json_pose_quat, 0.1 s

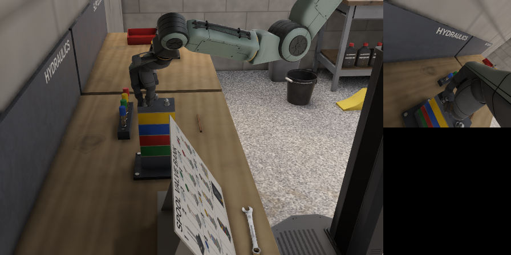R 726 69 255, 2 0 -100, 51 -86 1, 0, tips 10 44 146, 24 68 148, 8 53 77, -13 50 69. Base. Camera 679 1059 733, -8 -86 -50, -100 9 1
{"arm": {"position": [0.726, 0.069, 0.255], "rotation": [0.004, 0.964, 0.266, 0.007], "gripper": 0.000, "thumb": [0.010, 0.044, 0.146], "index": [0.024, 0.068, 0.148], "middle": [0.008, 0.053, 0.077], "ring": [-0.013, 0.050, 0.069]}, "base": [0.000, 0.000, 0.000]}

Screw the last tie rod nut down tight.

{"arm": {"position": [0.722, 0.067, 0.257], "rotation": [0.003, 0.964, 0.264, 0.000], "index": [0.024, 0.069, 0.148]}}
